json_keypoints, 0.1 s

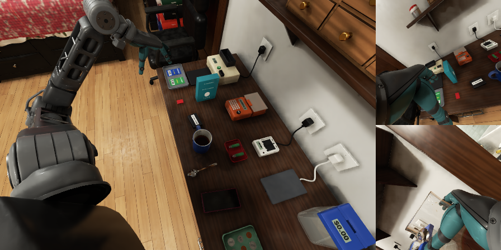R 538 -364 154, 38 92 1, 92 -38 -1, 96, tips 15 -11 123, 20 107 124, 3 101 127, -14 103 123. L 347 533 277, 0 0 -100, -100 0 0, 96, tips 15 12 123, 21 -106 124, 4 -106 125, -13 -107 122. Base. Camera 195 56 679, 26 42 -87, 85 -53 0
{"right": {"points": [491.9, -474.4, 151.9, 484.2, -341.4, 154.2, 591.4, -385.7, 153.1], "thumb": [14.6, -11.2, 122.8], "index": [19.8, 107.2, 123.5], "middle": [2.8, 100.9, 127.2], "ring": [-13.8, 103.2, 123.3]}, "left": {"points": [347.1, 533.1, 397.3, 289.1, 533.1, 277.3, 405.1, 533.0, 277.3], "thumb": [15.0, 12.0, 123.1], "index": [21.1, -105.6, 124.2], "middle": [4.0, -106.2, 125.3], "ring": [-12.6, -106.9, 121.5]}, "base": [0.0, 0.0, 0.000]}

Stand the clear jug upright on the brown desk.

{"right": {"points": [492.5, -473.6, 152.1, 484.8, -340.6, 154.6, 592.0, -384.9, 152.8], "thumb": [14.6, -13.2, 122.8], "index": [19.8, 110.2, 122.5], "middle": [2.8, 102.9, 126.2], "ring": [-13.8, 105.2, 122.3]}, "left": {"points": [347.6, 533.0, 397.5, 289.6, 533.1, 277.5, 405.6, 533.0, 277.5]}}
